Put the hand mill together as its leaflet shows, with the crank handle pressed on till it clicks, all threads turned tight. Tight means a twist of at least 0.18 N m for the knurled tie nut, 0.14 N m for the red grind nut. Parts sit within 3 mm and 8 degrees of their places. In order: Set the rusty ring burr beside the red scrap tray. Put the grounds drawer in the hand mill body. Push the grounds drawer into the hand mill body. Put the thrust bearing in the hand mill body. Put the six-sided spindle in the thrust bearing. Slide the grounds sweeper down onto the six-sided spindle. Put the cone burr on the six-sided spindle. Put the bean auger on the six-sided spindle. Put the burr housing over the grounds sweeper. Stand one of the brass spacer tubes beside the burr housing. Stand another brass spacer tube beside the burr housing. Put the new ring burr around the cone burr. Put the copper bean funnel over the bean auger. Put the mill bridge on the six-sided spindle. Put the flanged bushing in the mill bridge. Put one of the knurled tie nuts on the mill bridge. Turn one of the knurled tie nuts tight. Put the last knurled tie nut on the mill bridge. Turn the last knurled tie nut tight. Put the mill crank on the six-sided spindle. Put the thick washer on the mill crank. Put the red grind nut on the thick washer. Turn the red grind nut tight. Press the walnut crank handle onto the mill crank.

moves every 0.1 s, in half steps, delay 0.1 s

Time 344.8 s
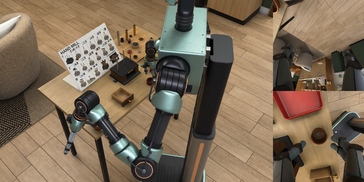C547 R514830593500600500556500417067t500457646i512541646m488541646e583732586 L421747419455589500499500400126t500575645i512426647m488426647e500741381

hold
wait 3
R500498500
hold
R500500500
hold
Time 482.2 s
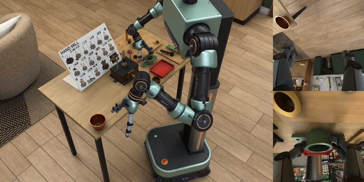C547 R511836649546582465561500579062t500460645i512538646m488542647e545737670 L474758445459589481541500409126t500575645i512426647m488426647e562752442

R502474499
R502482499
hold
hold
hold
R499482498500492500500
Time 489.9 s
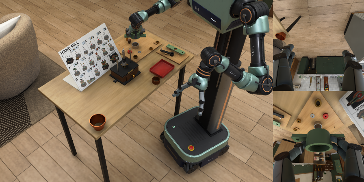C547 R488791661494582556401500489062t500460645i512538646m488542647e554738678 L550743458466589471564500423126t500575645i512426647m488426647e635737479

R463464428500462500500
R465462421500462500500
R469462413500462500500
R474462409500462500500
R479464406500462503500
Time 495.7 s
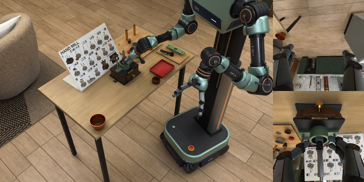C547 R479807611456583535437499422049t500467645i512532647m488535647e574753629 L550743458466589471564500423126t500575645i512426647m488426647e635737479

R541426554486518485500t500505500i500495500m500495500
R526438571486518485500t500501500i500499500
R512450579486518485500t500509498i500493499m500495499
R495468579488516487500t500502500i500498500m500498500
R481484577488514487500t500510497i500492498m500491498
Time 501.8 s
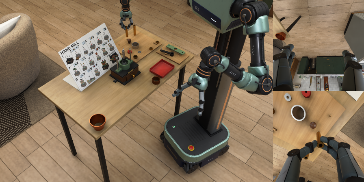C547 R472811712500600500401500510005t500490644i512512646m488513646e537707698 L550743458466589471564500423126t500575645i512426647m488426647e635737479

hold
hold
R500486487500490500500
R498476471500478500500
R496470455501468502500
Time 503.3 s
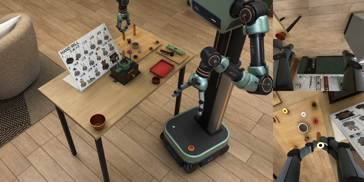C547 R468796679498600499418498443005t500490644i512512646m488512646e529688701 L550743458466589471564500423126t500575645i512426647m488426647e635737479

R499468428498462501500
R499466426498462501500
R498464424500462503500
R501460422500462503500
R505458424498462501500
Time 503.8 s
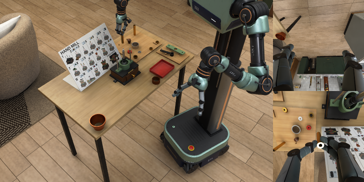C547 R467787660498600498443497418005t500490644i512512646m488512646e530697699 L550743458466589471564500423126t500575645i512426647m488426647e635737479

R511456429498462501500
R518452434498462501500
R523450440498460501500
R528452451498462501500
R533452457497462500500
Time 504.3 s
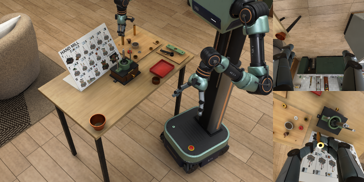C547 R469776641498600496476496403005t500490644i512512646m488512646e530705696 L550743458466589471564500423126t500575645i512426647m488426647e635737479

R535452463497462500500
R534456469497462500500
R533460475498462501500
R528468481498466501500
R524476485499470498500
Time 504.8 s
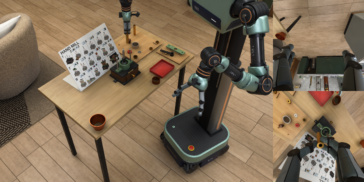C547 R478765631499600494511494401005t500490644i512512646m488512646e526694698 L550743458466589471564500423126t500575645i512426647m488426647e635737479

R517490490499476498500
R509500496499484498500
R506502501500492500500
hold
hold
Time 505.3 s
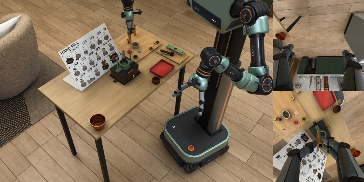C547 R481763629501600493530493405005t500490644i512512646m488512646e526694698 L550743458466589471564500423126t500575645i512426647m488426647e635737479

hold
R501512502
R500526500
R500536500502502499500
R500536500
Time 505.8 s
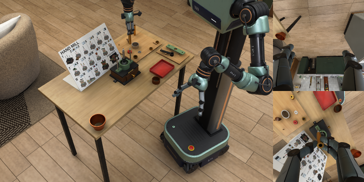C547 R481766629501600493530493405005t500490644i512512646m488512646e528701696 L550743458466589471564500423126t500575645i512426647m488426647e635737479

R502528499503500500500
R503520498
R503512498
R503508500
R501506502
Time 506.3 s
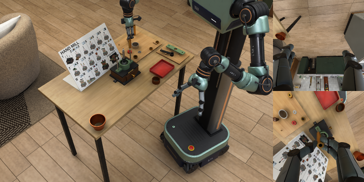C547 R480773628501600495529495405005t500490644i512512646m488512646e533716691 L550743458466589471564500423126t500575645i512426647m488426647e635737479

R501506502
R503502500
Rt500517492i500484493m500484493
hold
hold
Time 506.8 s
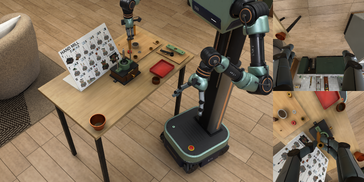C547 R480775629501600495529495405005t500490644i512512646m488512646e534718690 L550743458466589471564500423126t500575645i512426647m488426647e635737479

R503518500
R503540500
R503548500
R503550500
R503550500
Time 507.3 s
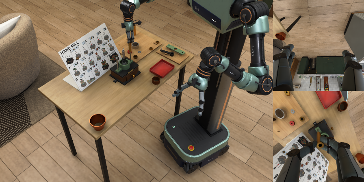C547 R480782629501600495529495405005t500490645i512512646m488512646e537724686 L550743458466589471564500423126t500575645i512426647m488426647e635737479

R503550500
R503548500
R503546500
R503538500
R503530500
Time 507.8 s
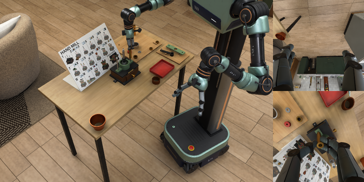C547 R480795629501600495529495405005t500490645i512512646m488512646e543734679 L550743458466589471564500423126t500575645i512426647m488426647e635737479

R501520502
R501514502
hold
hold
hold
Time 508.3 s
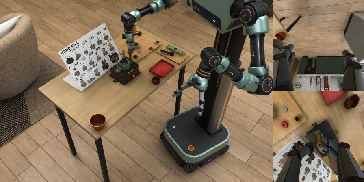C547 R480802628501600495529495405005t500490645i512512646m488512646e545737676 L550743458466589471564500423126t500575645i512426647m488426647e635737479

hold
hold
R502498503
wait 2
Rt500509496i500492497m500492497
Rt500499500i500499500m500499500
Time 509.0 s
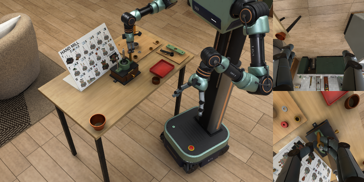C547 R480802629501600495529495405005t500490645i512512646m488512646e545736676 L550743458466589471564500423126t500575645i512426647m488426647e635737479

R502496503t500498500i500501500m500501500
Rt500497500i500502500m500502500
R501486502t500497499i500503499m500503499
R501474502t500501500i500499499m500499499
R502460503500504500500t500491500i500508500m500507499
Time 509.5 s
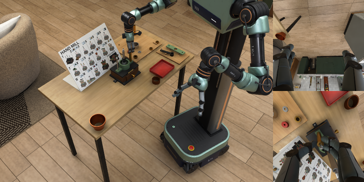C547 R480800629501600495529495405012t500486645i512515646m488517646e545736677 L550743458466589471564500423126t500575645i512426647m488426647e635737479

R503452508500508500500t500490501i500510501m500509500
R499458531500520500500i500507501m500506501
R496472558502530499500
R494492582502532499500t500498500
R491512597502530499500
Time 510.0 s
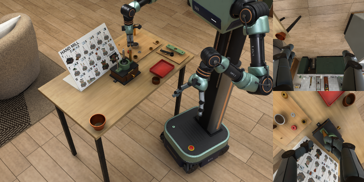C547 R480791637500600496513496401029t500477645i512523647m488523647e540723689 L550743458466589471564500423126t500575645i512426647m488426647e635737479

R488526597500528500500
R487534595501526502500
R488538597503524500500
R491538597502524499500
R494536598500524500500
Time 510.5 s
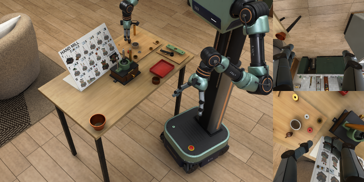C547 R476799663500600498489498401030t500476645i512523647m488523647e536702700 L550743458466589471564500423126t500575645i512426647m488426647e635737479

R498534600501524502500
R504532598503524500500
R509528601502524499500
R515520599502524499500
R520514600503526500500
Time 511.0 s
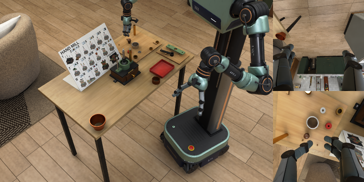C547 R476808690500600498466498406030t500476645i512523647m488523647e537700701 L550743458466589471564500423126t500575645i512426647m488426647e635737479

R526508601503528500500
R530502603503528500500
R532498599502528499500
R536498593500528500500
R534498582500528500500
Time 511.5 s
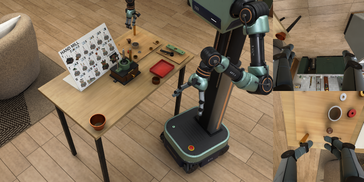C547 R483810717500600499443500418030t500476645i512523647m488523647e538696703 L550743458466589471564500423126t500575645i512426647m488426647e635737479

R531496567502526499500
R520498543502520499500
R512502523503516500500
R506502508
hold
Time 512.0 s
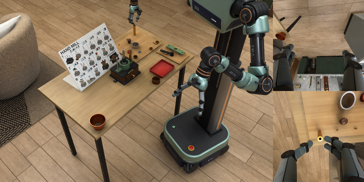C547 R488811730500600500428500430030t500476645i512523647m488523647e540699703 L550743458466589471564500423126t500575645i512426647m488426647e635737480

R503498500500500500500
hold
hold
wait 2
R503496498
R502496496
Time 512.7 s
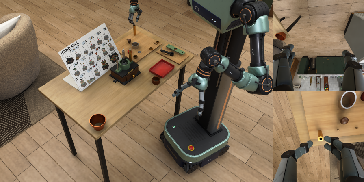C547 R488811730500600500428500431030t500476645i512523647m488523647e540699703 L550743458466589471564500423126t500575645i512426647m488426647e635737480

hold
hold
hold
R500514497
R499528496
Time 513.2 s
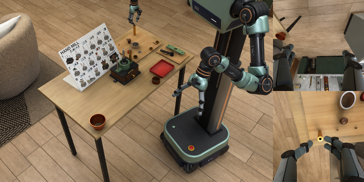C547 R488811730500600500428500430030t500476645i512523647m488523647e540699703 L550743458466589471564500423126t500575645i512426647m488426647e635737480

R499534496
R502530499t500504500i500496500m500495500
R502524499t500505500i500495500
R502514499i500495500m500494500
R503506500t500505500i500495500m500494500
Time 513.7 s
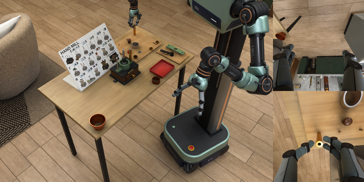C547 R487819729501600500428500431022t500480645i512519647m488519647e541711698 L550743458466589471564500423126t500575645i512426647m488426647e635737480

Rt500505500i500495500m500494500
Ri500495500m500494500
R502498499t500505500i500495500m500494500
Rt500505500i500495500m500497500
Rt500501500i500499500m500498499
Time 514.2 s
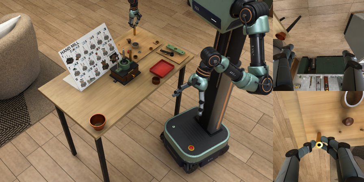C547 R488820729501600500428500430011t500485646i512514647m488513647e541712697 L550743458466589471564500423126t500575645i512426647m488426647e635737480

Rt500507497i500494497m500493497
Rt500515492i500488494m500487494
Rt500521489i500483492m500483492
Rt500514493i500489495m500489495
Rt500512494i500490496m500490496
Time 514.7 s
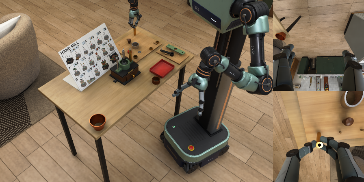C547 R488820729501600500428500430005t500488644i512511646m488509646e541712697 L550743458466589471564500423126t500575645i512426647m488426647e635737480

R503494500
R503484500
R503472500
R503466500
R503464500t500514494i500489496
R503466498t500516493i500487495m500488495
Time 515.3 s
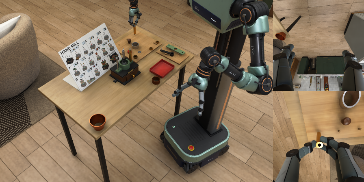C547 R487816730500600500428500430006t500488644i512511646m488510646e541706700 L550743458466589471564500423126t500575645i512426647m488426647e635737480

R503468498t500517492i500485494m500486494
R503480498t500518491i500484493
hold
Ri500485493
hold
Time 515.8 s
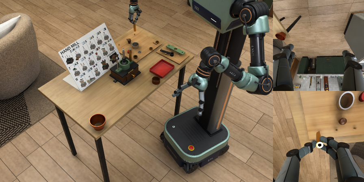C547 R488810729500600500428500430005t500488644i512511646m488509646e540698703 L550743458466589471564500423126t500575645i512426647m488426647e635737480

R502496499
R497490492498492501500
R488486484498482501500
R473484468500474500500
R459484449500470500500
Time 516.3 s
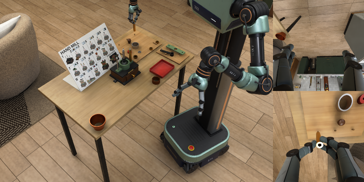C547 R486809728500600499432500426005t500488644i512511646m488509646e539696703 L550743458466589471564500423126t500575645i512426647m488426647e635737480

R449486433500468500500
R449490423498468501500
R460492415498470501500
R475492411498472501500
R494492409498474501500
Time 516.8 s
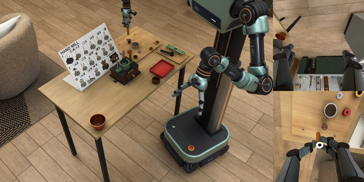C547 R474807710500600499456499410005t500488644i512511646m488509646e536699701 L550743458466589471564499423126t500575645i512426647m488426647e635737480

R507494407498476501500
R517494417498478501500
R519494428498480501500
R518496444500484500500
R514496459500488500500
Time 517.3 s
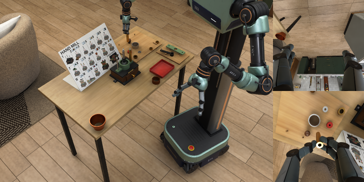C547 R475806687500600498477498403005t500488644i512511646m488509646e536698702 L550743458466589471564500423126t500575645i512426647m488426647e635737479

R509496476
hold
R504498499497500500500
hold
R503496500500500500500
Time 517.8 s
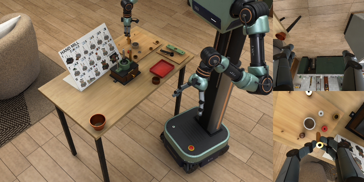C547 R476806682500600498482498402005t500488644i512511646m488509646e536698702 L550743458466589471564500423126t500575645i512426647m488426647e635737479

hold
R502496499
B501501500
B506506497
B514515492
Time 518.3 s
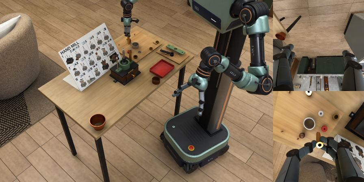C547 R476806682500600498482498402005t500488644i512511646m488509646e536698701 L550743458466589471564500423126t500575645i512426647m488426647e635737479

B523526486
B531535481
B537542477
B540545475
B541546475
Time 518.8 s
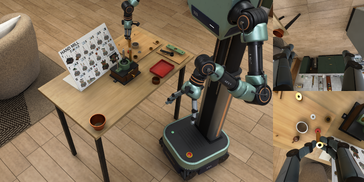C547 R478806670500600498477498403005t500488644i512511646m488509646e538698687 L539743443464589473560500420126t500575645i512426647m488426647e625736459

B538543476
B532536479
B527529483
B517518490
B507508495
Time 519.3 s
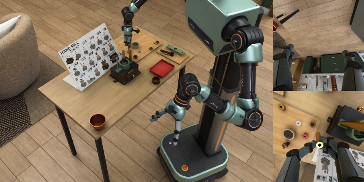C547 R478806652500600498469498405005t500488644i512511646m488509646e540698665 L520743420462589476553500415126t500575645i512426647m488426647e607737431

hold
hold
Ri500484492
hold
hold
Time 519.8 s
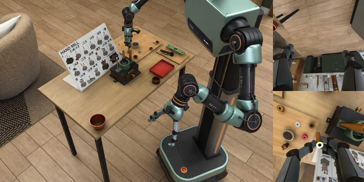C547 R479806652500600497468497405005t500488644i512511646m488509646e540698663 L519742421462589476552499415126t500575645i512426647m488426647e606736428

hold
hold
hold
hold
R487482482500494500500
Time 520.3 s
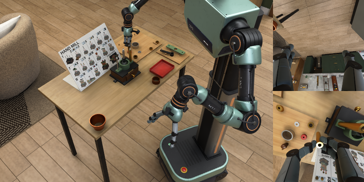C547 R478806651500600498468498405005t500488644i512511646m488509646e540698662 L518743419462589476552500415126t500575645i512426647m488426647e605737428

R469464459500486500500
R454448439500482500500
R450440430498480501500
R454434427498478501500
R464432429500478500500
